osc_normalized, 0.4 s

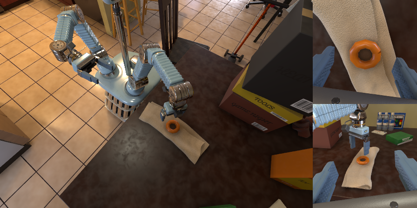R 311 239 277, -18 98 -11, 96 20 18, 92. L 219 576 123, 0 0 -100, -83 56 0, 94. Camera 514 657 795, -39 -24 -89, -60 80 5

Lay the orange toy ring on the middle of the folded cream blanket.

[0.000, 0.000, 0.000, 0.000, 0.000, 0.000, -0.97, -0.079, -0.178, 0.246, 0.039, -0.020, 0.000, -1.00]
